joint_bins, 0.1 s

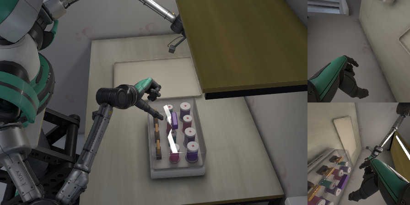R joints 51 58 -42 136 57 -57 -36, 469 -84 223, 71 -1 -70, 2 100 0, 58, tips 15 -3 124, 15 96 125, 6 43 72, -10 41 63, -22 40 56. L joints 119 29 -146 69 54 3 9, 756 228 154, 72 28 -64, -36 93 0, 53, tips 15 0 124, 15 -93 125, 6 -43 74, -10 -41 66, -21 -39 60. Torso joints 222. Base. Camera 416 -782 946, 4 70 -71, 100 -8 -3

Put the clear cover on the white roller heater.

129 129 130 132 130 125 131 154 128 128 128 128 128 128 128 128 128 128 128 128 128 128 128 128 128 128 128 128 128 128 141 128 128 128 128 128 128 128 128 128 128 128 128 128 128 128 128 128 128 128
